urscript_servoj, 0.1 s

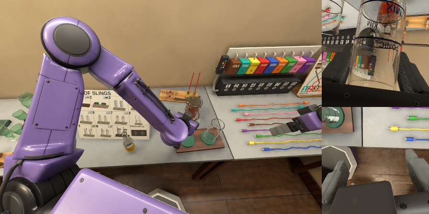R joints 141 72 45 108 -48 -89 22, 504 -337 1118, 21 15 -97, 57 -82 0, 94. L joints 130 12 45 129 17 67 -70, 482 5 1047, 79 -23 -57, 28 96 1, 68. Torso joints 826. Base. Head 20 51. Camera 122 26 1536, 59 21 -78, 34 -94 0
servoj([2.4607, 1.2479, 0.7827, 1.8893, -0.8364, -1.5463, 0.3764]) # right
rq_move(0) # right
servoj([2.2652, 0.2048, 0.7921, 2.2565, 0.2937, 1.1685, -1.2239]) # left
rq_move(71) # left
set_torso([0.826])
set_base([0.000, 0.000, 0.0000])
set_head([0.3478, 0.8886])

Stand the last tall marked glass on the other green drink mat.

servoj([2.4617, 1.2490, 0.7826, 1.8913, -0.8362, -1.5470, 0.3776]) # right
servoj([2.1027, 0.0603, 0.7357, 2.1816, 0.1312, 1.2730, -1.1115]) # left
rq_move(98) # left
set_base([0.000, 0.000, -0.0002])
set_head([0.3463, 0.8886])
